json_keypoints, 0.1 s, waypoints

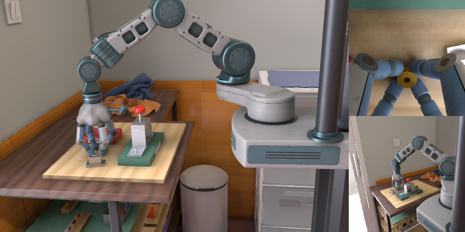R 601 42 32, 0 0 -100, 73 69 0, 21, tips 0 -20 156, 20 0 157, 0 20 157, -20 0 157. Base. Camera 194 1112 502, 14 -94 -31, -99 -13 -4
{"arm": {"points": [600.4, 42.5, 152.2, 585.9, 28.3, 32.2, 615.4, 56.1, 32.2], "thumb": [0.0, -19.6, 156.2], "index": [20.0, 0.0, 156.7], "middle": [0.0, 20.0, 156.5], "ring": [-19.7, 0.0, 156.6]}, "base": [0.0, 0.0, 0.000]}

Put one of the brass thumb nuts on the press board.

{"arm": {"points": [600.8, 42.9, 152.4, 591.1, 33.4, 32.5, 609.9, 51.2, 32.3], "thumb": [0.0, -16.6, 155.2], "index": [14.9, 0.0, 154.7], "middle": [0.0, 14.9, 154.5], "ring": [-14.6, 0.0, 154.5]}, "base": [-0.1, 0.0, 0.000]}
